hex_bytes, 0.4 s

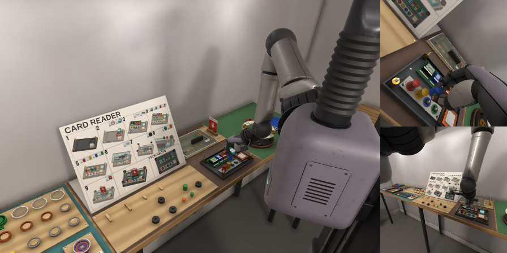R 210 662 868, -1 100 0, -67 0 74, 8, tips 13 29 104, 19 52 105, 6 48 105, -8 36 47. Base. Camera 724, 3 52 85, 100 -6 0

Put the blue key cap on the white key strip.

7A57F68C6800800800FFF800800800800800800800800800800800800800800800
